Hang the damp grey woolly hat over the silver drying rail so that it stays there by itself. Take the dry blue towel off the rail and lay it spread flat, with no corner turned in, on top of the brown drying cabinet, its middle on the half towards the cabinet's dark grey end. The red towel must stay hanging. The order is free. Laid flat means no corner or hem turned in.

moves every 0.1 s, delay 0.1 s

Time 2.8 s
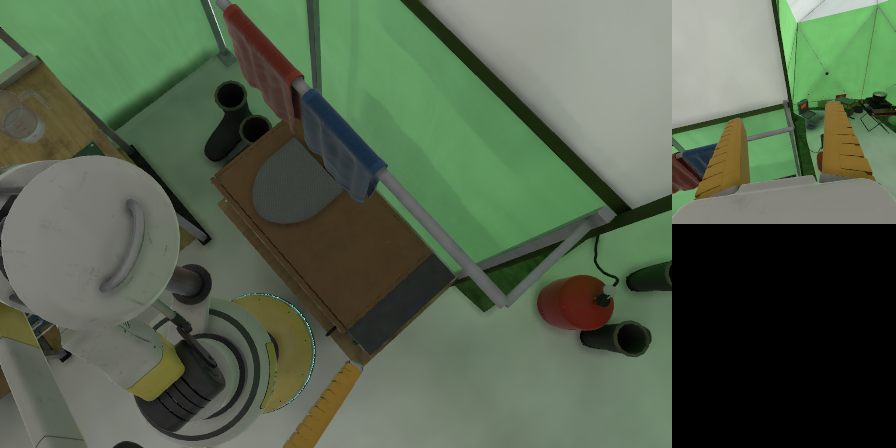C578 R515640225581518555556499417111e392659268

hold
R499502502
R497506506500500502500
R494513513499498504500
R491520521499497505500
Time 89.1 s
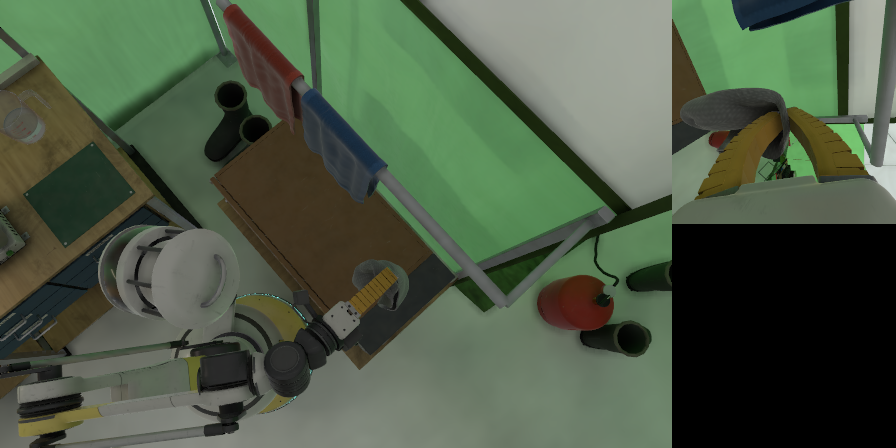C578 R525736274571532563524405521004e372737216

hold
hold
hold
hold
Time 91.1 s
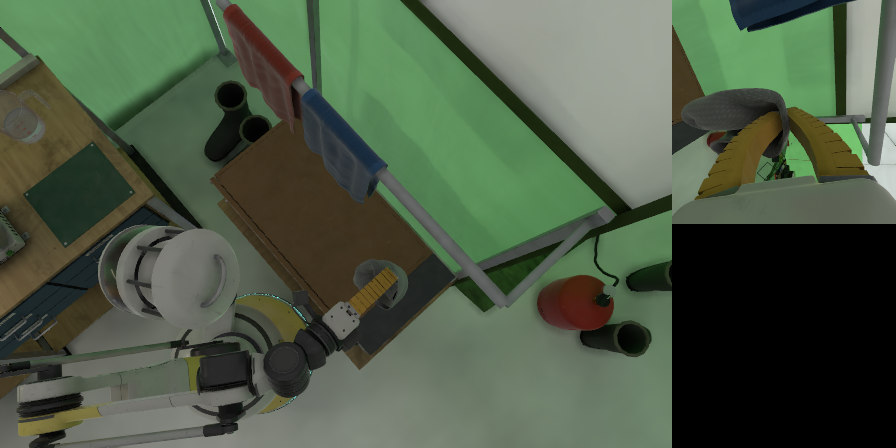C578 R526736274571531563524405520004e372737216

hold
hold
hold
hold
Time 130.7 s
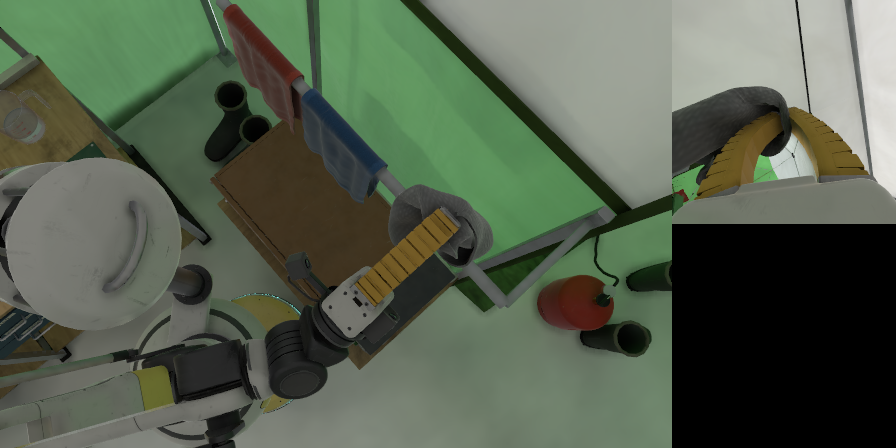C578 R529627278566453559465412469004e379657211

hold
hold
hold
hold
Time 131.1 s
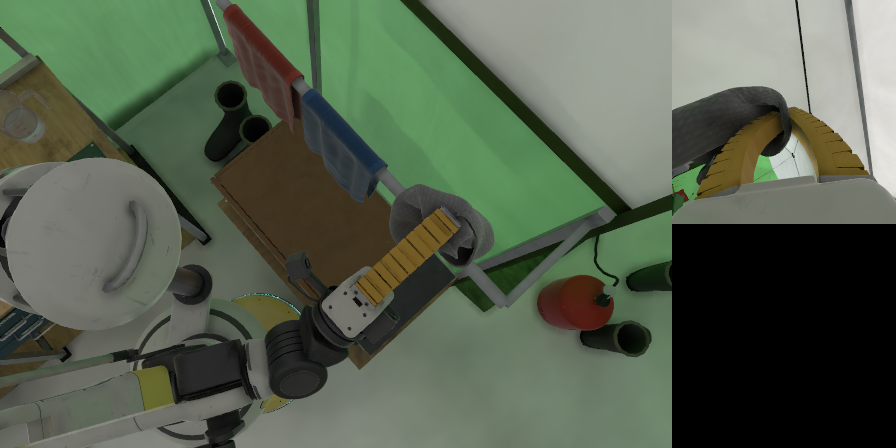C578 R529627278566453559465412469004e379657211

hold
hold
hold
hold
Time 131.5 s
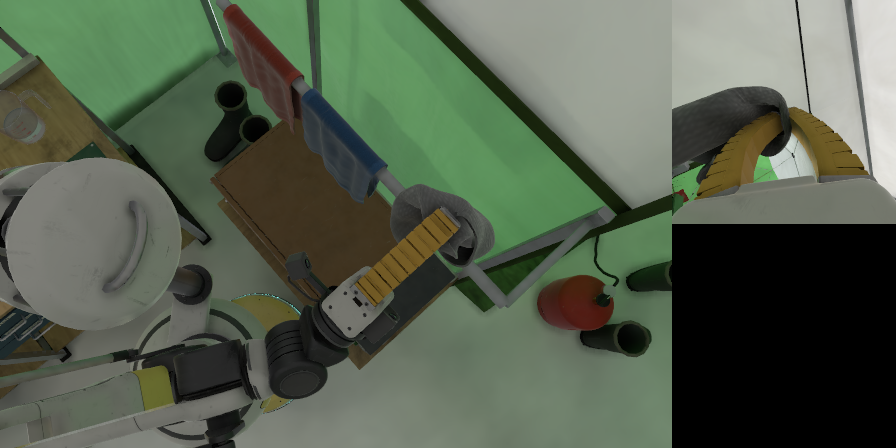C578 R529627278566453559465412469004e379657211

hold
hold
hold
hold
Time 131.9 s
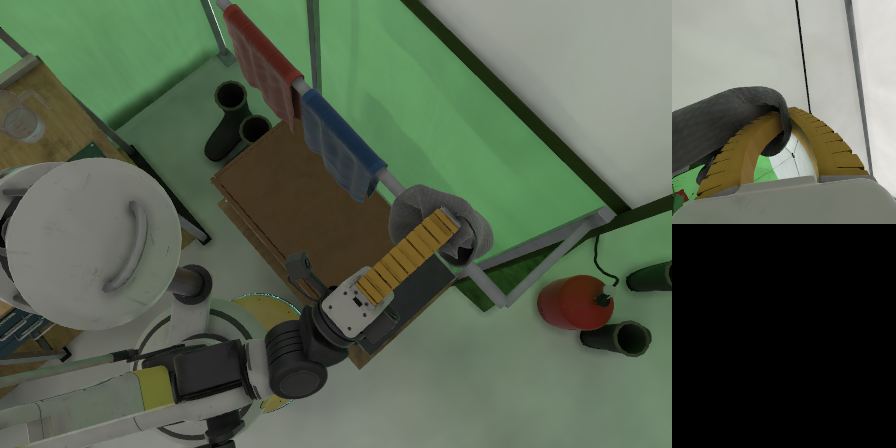C578 R529627278566453559465412469004e379657211

hold
hold
hold
hold
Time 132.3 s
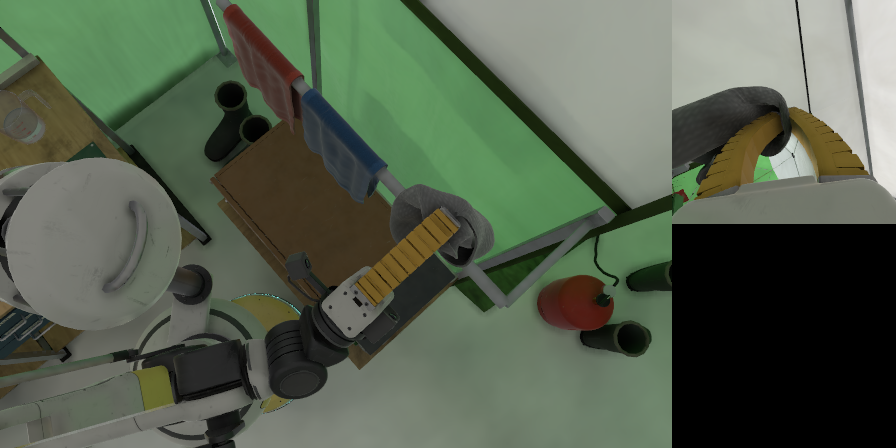C578 R529627278566453559465412469004e379657211

hold
hold
hold
hold
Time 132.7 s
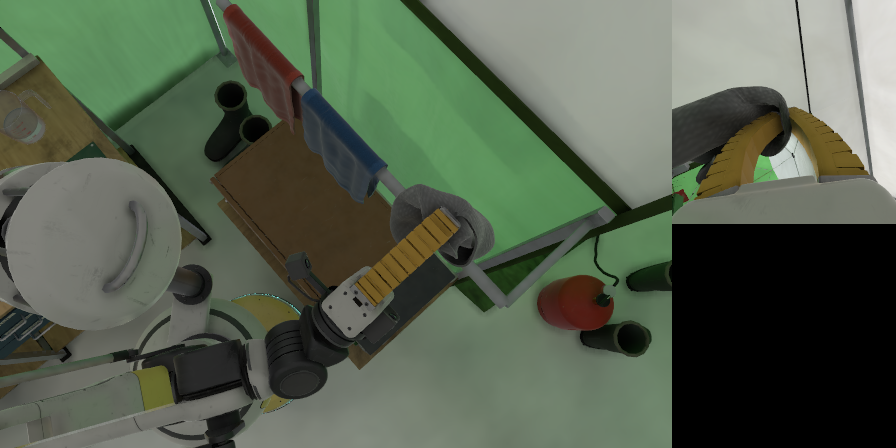C578 R529627278566453559465412469004e379657211

hold
R500497500
R500490500e500491501
R500482500e500482501
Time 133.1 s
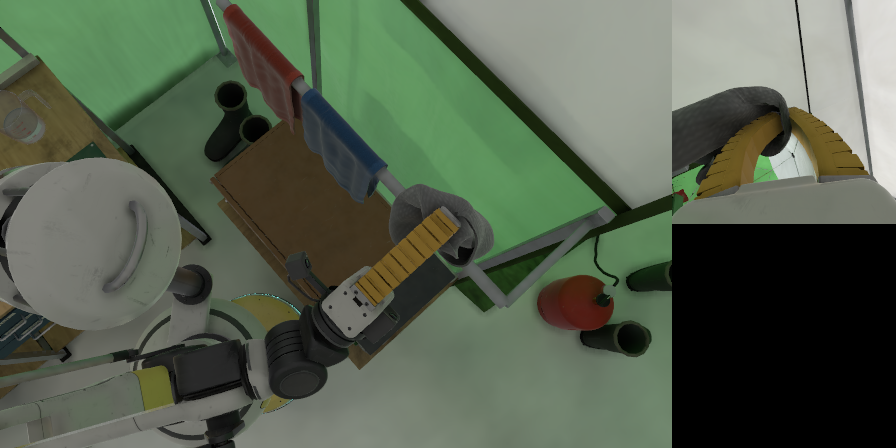C578 R529626278566453559465412469004e379657211

R500475500e500476500
R500473500e500477500
R500475500e500478500
R500478500e500478501
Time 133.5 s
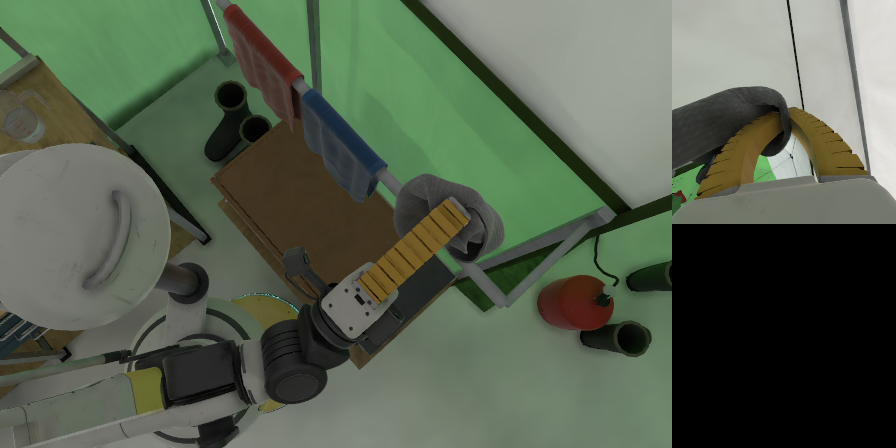C578 R529615278566453559465412469004e379649211

R500479500e500478501
R500478500e500478500
R500480500e500478500
R500486500e500479500
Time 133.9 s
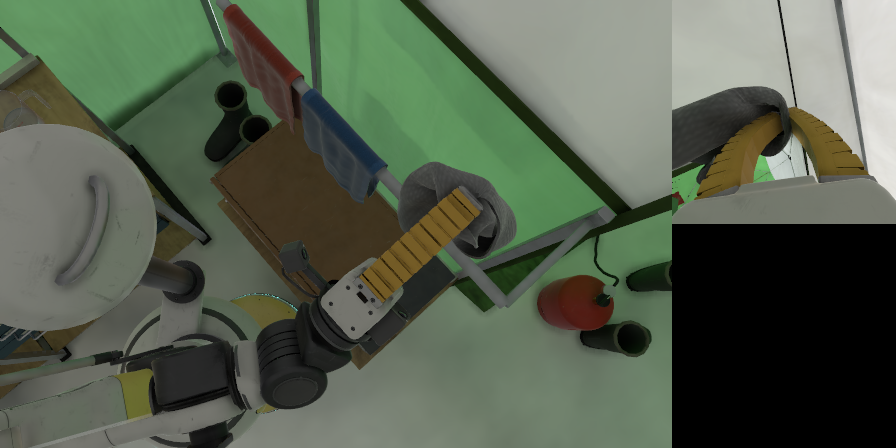C578 R530607278566453559465412469004e379640211

hold
hold
hold
hold
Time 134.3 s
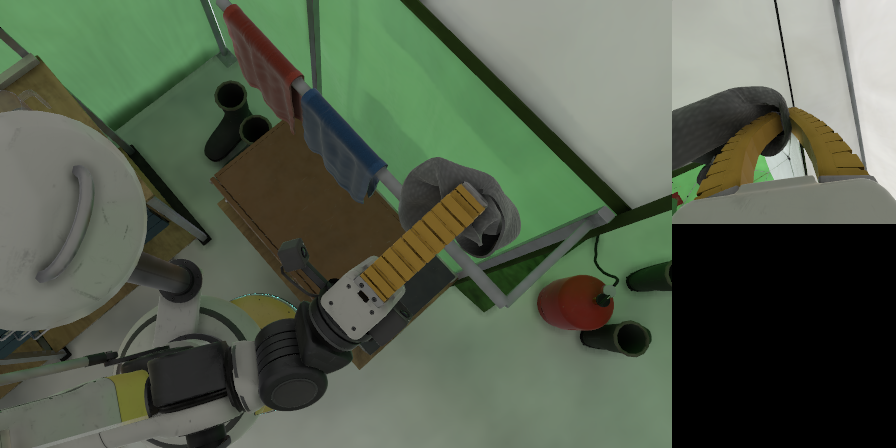C578 R530604278566453559465412469004e379635211

hold
hold
hold
hold
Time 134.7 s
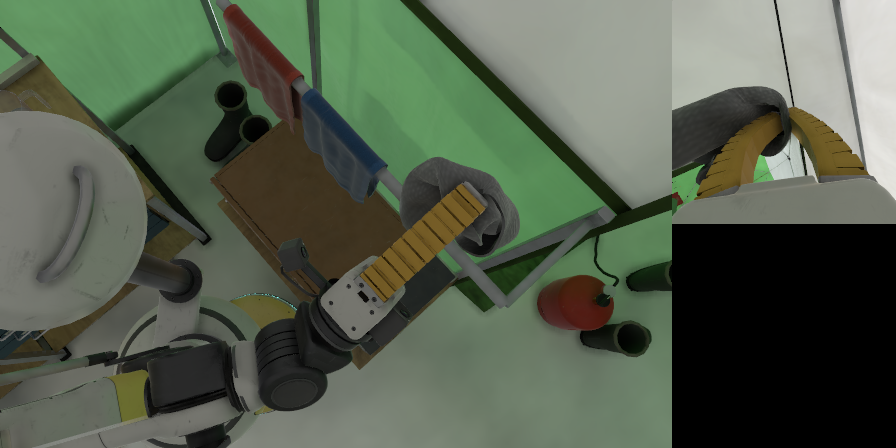C578 R530604278566453559465412469004e379635211

hold
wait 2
R501502499500501503500
R503506498499502506500
R506512498498504511500
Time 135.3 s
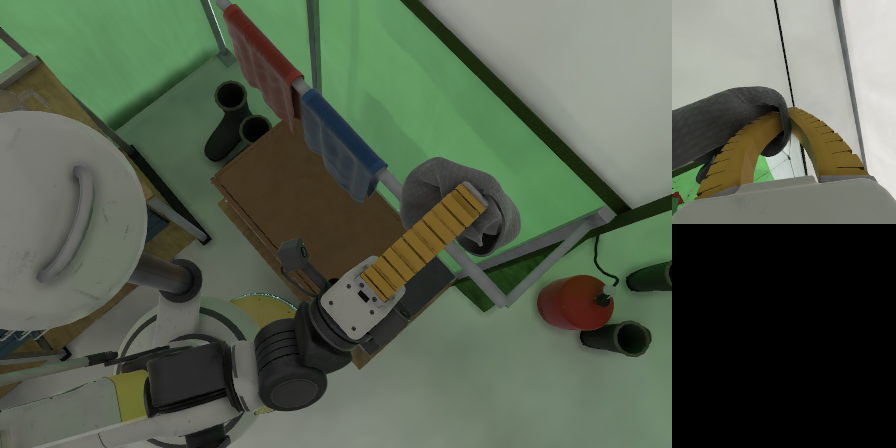C578 R530604278567454558466411469004e379635211

R509518498496506517500
R512524497496508521500
R513526496495510523500
R514528496495511524500
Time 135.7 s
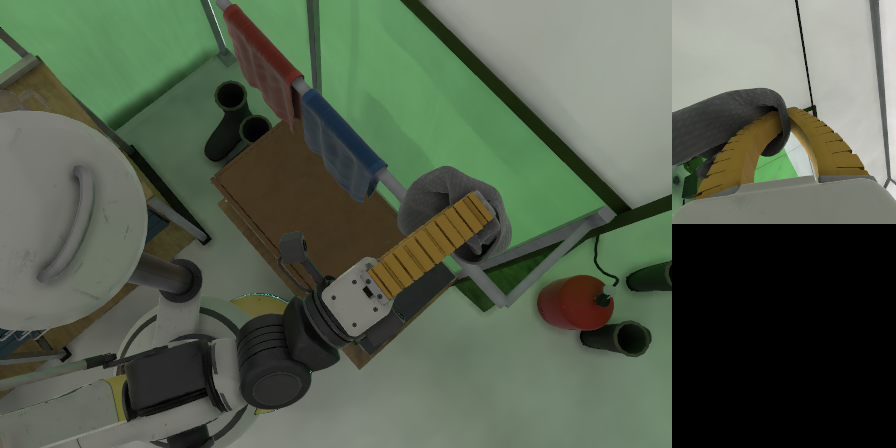C578 R533611277579471554483405475004e376638208

R513528495495512523500
R513528495495513521500
R513528495494514520500
R514525496495514518500
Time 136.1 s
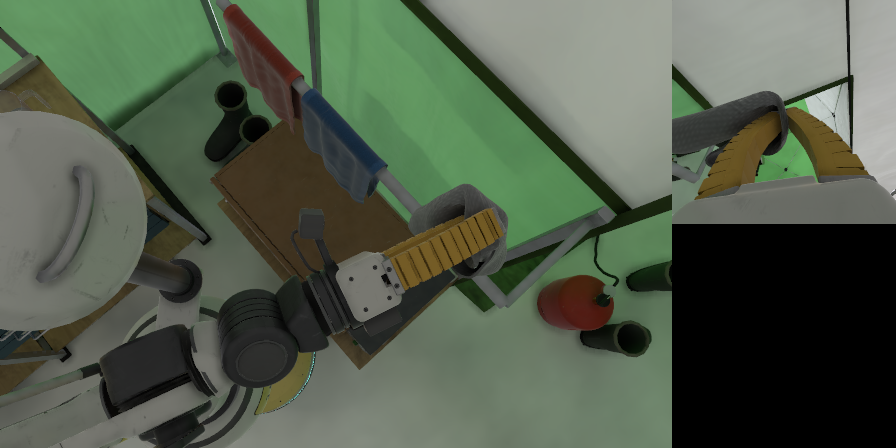C578 R539623275591502541510402483004e380637201

R513523496495515517500
R512519497494516515500
R510515498494517513500
R510512499495518511500
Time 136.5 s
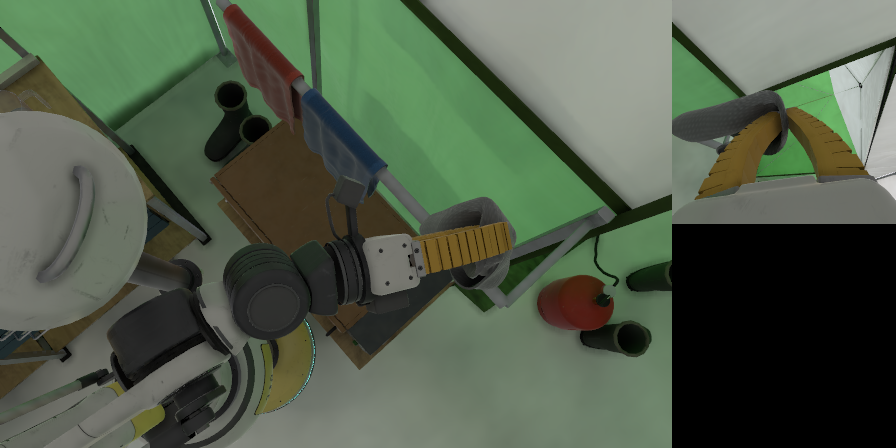C578 R544633274594526521529405486004e391631199

R510510499495520509500
R510509499494521507500
R510509499494522506500
R510509499495523505500
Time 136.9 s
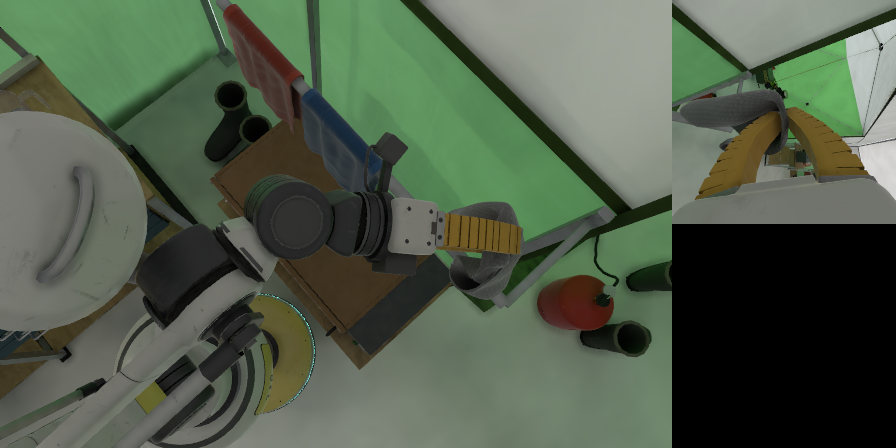C578 R548637273592538493537408485004e406624203

R510509498495525503500
R510509498495527501500
R509509499495528499500
R507508500495527498500
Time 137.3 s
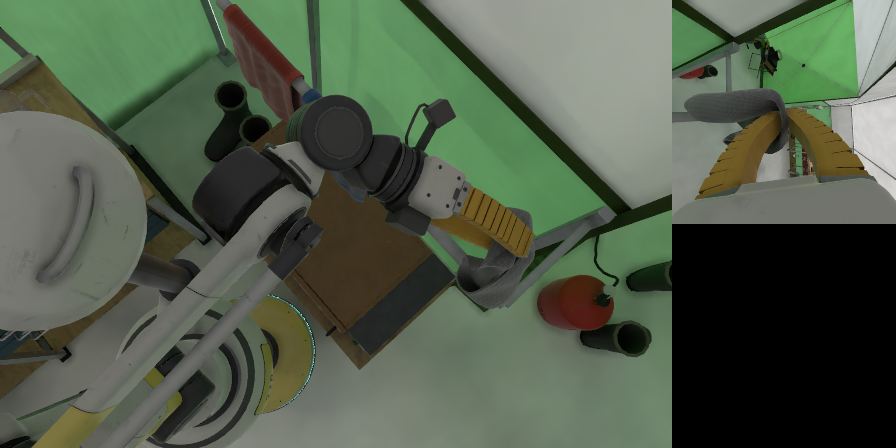C578 R552641273582540460535409479004e423619217

R506507499496524498500
R505505499497518498500
R503503498498512499500
R501501498499506499500
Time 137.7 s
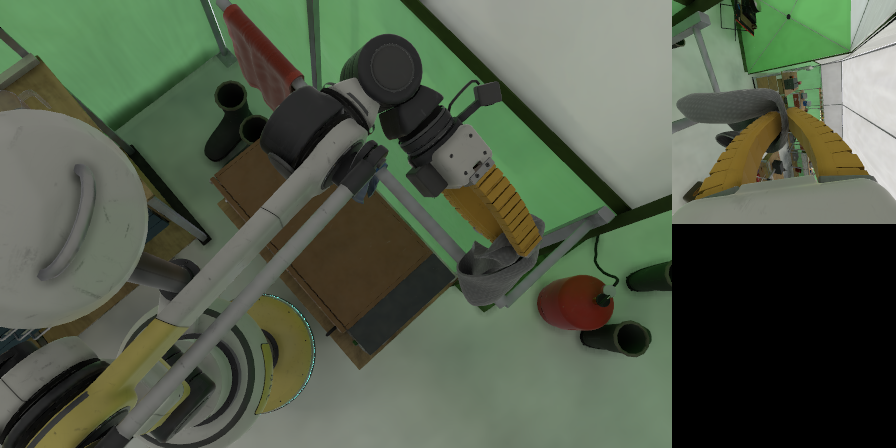C578 R555644273566535434525406475004e437619233

hold
hold
hold
hold
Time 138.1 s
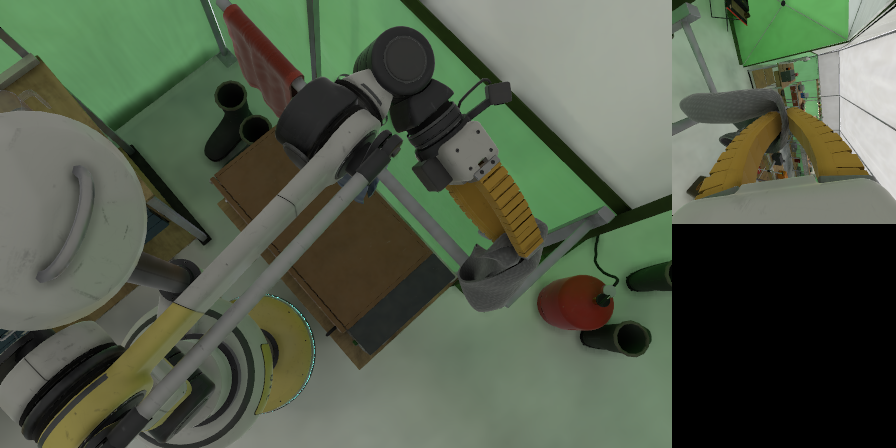C578 R555644272562534430523406475004e440619235

hold
hold
hold
hold
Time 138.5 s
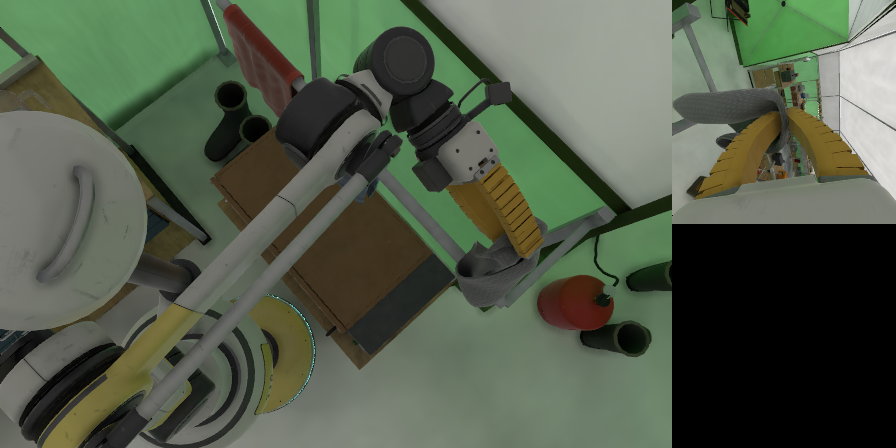C578 R555644272563534430523406475004e440619235

hold
hold
hold
hold
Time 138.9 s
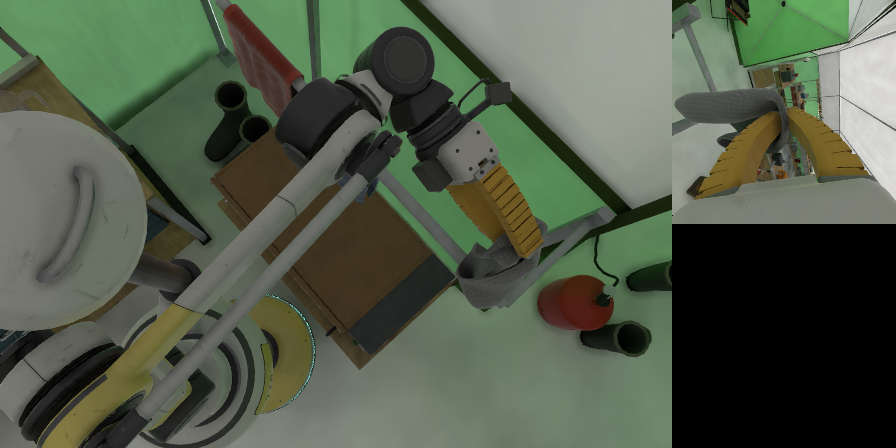C578 R555644272563534430523406475004e439619235

hold
hold
hold
hold
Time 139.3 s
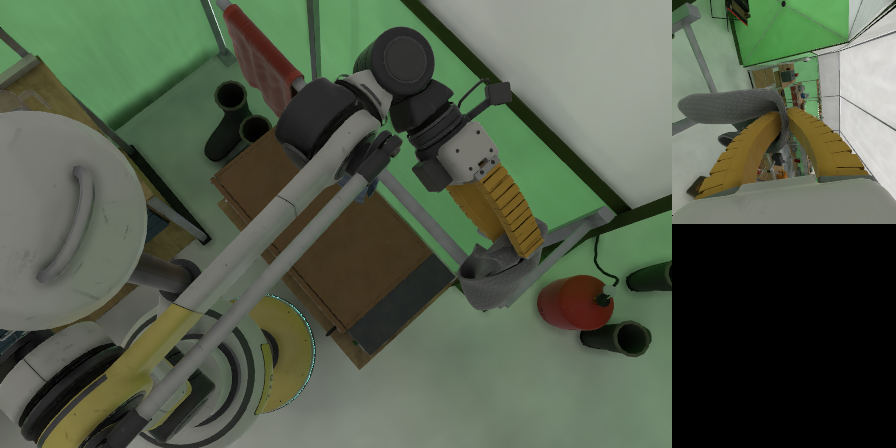C578 R555644272563534430523406475004e439619235

hold
hold
hold
hold
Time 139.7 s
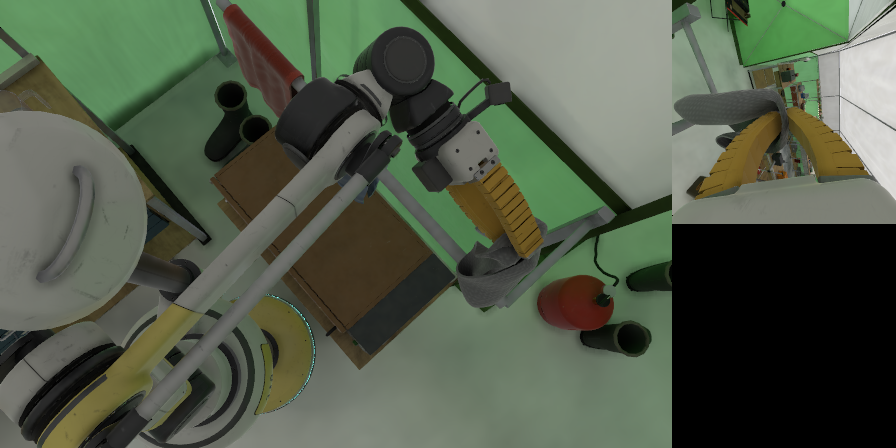C578 R555644272563534430523406475004e439619235

hold
hold
hold
hold
